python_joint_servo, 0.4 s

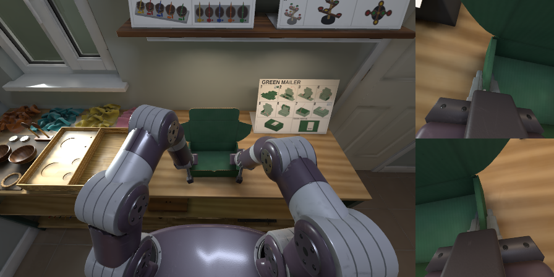R joints -8 -1 84 72 27 -10 -20, 486 -147 28, 57 0 -82, 0 -100 0, 14. L joints -18 27 39 103 26 -24 -8, 485 93 27, 56 0 -83, 1 -100 0, 14. Torso joints 653. Base. Head 0 50. Camera 13 1 745, 65 0 -76, 0 -100 0
right.servo_j([-0.137, -0.022, 1.464, 1.257, 0.471, -0.170, -0.357])
right.gripper.move(0.014)
left.servo_j([-0.313, 0.474, 0.678, 1.796, 0.455, -0.412, -0.147])
left.gripper.move(0.014)
torso.move(0.653)
base.move(0.000, 0.000, 0.000)
head.move(0.001, 0.871)

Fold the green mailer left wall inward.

right.servo_j([-0.142, -0.037, 1.517, 1.222, 0.437, -0.188, -0.321])
right.gripper.move(0.009)
left.servo_j([-0.320, 0.505, 0.712, 1.767, 0.423, -0.467, -0.109])
left.gripper.move(0.009)
torso.move(0.651)
